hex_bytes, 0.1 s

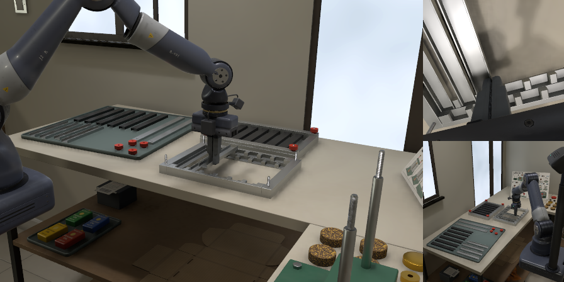R 11 400 1077, -1 100 0, 88 0 -48, 1. Base. Camera 445, 0 31 95, 100 -1 0

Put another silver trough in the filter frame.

7FD7FA81B800800800FFE800800800
